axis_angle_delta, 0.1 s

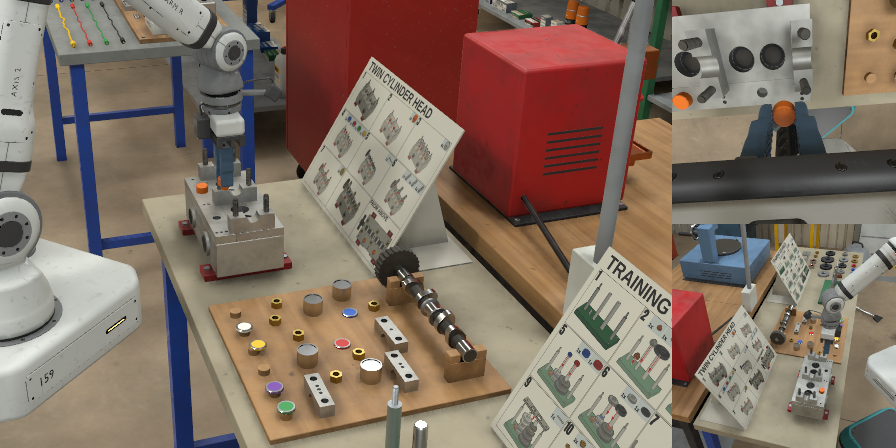R 199 387 177, 1 0 -100, 73 -68 1, 20. Base. Camera 1042 -884 871, -40 80 -46, 89 46 2

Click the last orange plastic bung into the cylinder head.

position: -2.5 1.5 -3.0; rotation: 0.44 0.90 0.00 0.4; gripper: 0.0
base: 0.0 0.0 0.0
